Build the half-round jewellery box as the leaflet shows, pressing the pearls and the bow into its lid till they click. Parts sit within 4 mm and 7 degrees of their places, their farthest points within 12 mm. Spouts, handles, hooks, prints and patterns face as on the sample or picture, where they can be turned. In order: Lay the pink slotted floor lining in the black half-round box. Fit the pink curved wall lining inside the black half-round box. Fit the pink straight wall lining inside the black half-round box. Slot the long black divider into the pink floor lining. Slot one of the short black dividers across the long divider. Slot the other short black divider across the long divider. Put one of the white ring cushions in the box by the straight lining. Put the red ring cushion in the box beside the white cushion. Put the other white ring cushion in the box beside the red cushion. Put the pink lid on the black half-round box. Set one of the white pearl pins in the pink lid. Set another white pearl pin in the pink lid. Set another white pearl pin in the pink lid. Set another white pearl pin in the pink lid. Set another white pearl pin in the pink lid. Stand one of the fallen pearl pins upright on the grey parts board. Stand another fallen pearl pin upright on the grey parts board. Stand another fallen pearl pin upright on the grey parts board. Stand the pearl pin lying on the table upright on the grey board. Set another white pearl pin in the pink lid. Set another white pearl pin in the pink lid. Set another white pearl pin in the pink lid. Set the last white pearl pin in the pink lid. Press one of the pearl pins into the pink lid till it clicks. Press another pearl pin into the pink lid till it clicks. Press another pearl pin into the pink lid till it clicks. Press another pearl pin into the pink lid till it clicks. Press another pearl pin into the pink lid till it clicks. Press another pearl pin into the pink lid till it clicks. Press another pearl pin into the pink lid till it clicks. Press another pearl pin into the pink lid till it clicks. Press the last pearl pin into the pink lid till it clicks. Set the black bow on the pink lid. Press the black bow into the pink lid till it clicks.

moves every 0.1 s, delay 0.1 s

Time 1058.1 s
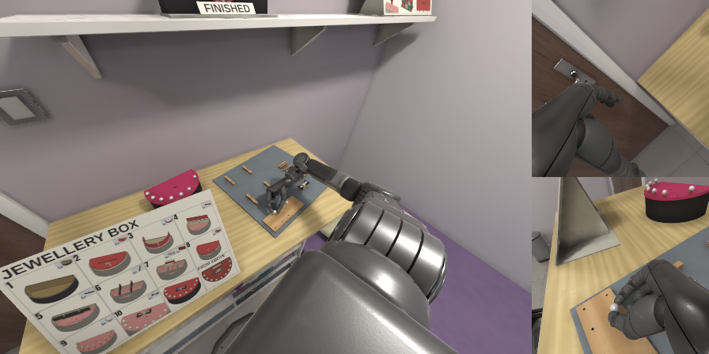C544 R511646355495568427400500507002t515534624i516560625m507544568r490542560l479540555e578597328 L316586270501600499536499407096t515513623i523396625m506394626r490460566l479461559e379556199 E453543

hold
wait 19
R498499500500500496500
R497499500500500494500
R498500500500500495500
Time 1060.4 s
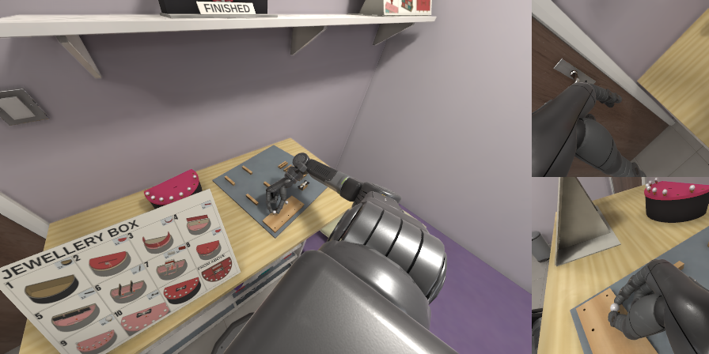C544 R511646354496568427400501507002t515534624i516560625m507544568r490542560l479540555e578597328 L316586270501600499535499407096t515513623i523396625m506394626r490460566l479461559e379556199 E453543

R500501499
R500501499
R500501499
R500501499
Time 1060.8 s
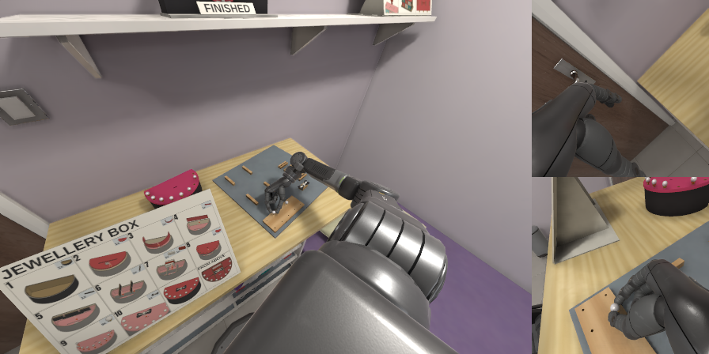C544 R510646355499568427400506507002t515534624i516560625m507544568r490542560l479540555e577596329 L316586270501600499535499407096t515513623i523396625m506394626r490460566l479461559e379556199 E453543

hold
hold
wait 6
R501500499
R501501499
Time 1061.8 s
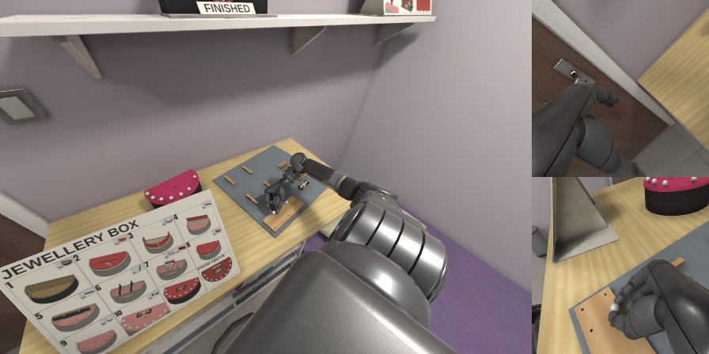C544 R510647355499569427400506507002t515534624i516560625m507544568r490542560l479540555e577596329 L316586270501600499535499407096t515513623i523396625m506394626r490460566l479461559e379556199 E453543

R500501500
R500501500
hold
hold
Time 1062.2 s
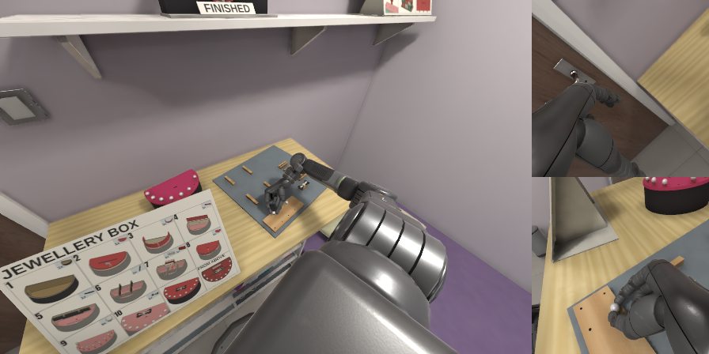C544 R510648355499568427400506507002t515534624i516560625m507544568r490542560l479540555e577597329 L316586270501600499535499407096t515513623i523396625m506394626r490460566l479461559e379556199 E453543

hold
hold
R500499499
hold
hold
